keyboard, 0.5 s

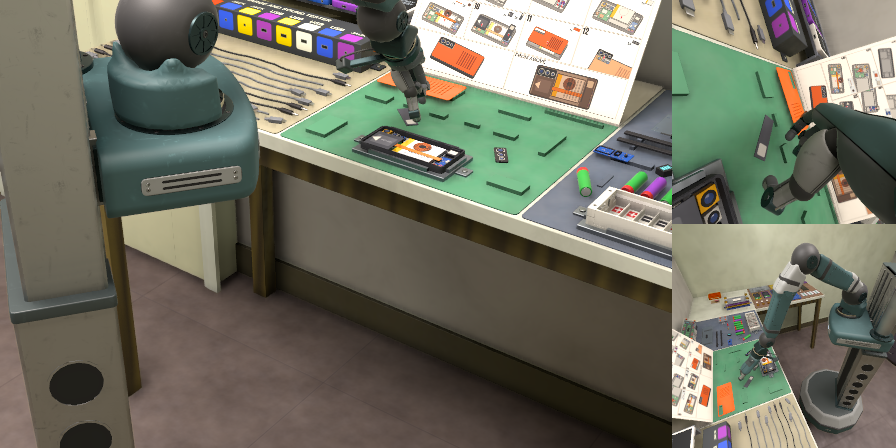R 144 742 1612, 32 95 -6, 18 0 98, 39, tips 15 10 114, 15 84 116, 6 43 74. Base. Camera 767, 0 51 86, 100 0 0

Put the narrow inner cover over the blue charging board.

> a5 r1 w5 q5 l4 z2
